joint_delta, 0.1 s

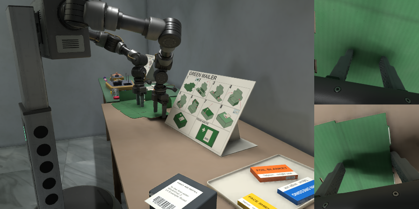R joints 78 28 -121 93 -50 -10 -21, 478 -213 802, 0 9 -100, -10 -99 -9, 85. L joints 72 1 -110 68 -65 -10 -27, 503 45 795, 0 0 -100, -10 -100 0, 50. Torso joints 826. Base. Camera -247 -1273 1200, 54 80 -26, 83 -56 -2

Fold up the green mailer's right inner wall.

R511502507514492501510499 L494497496488506502492501 B500500500
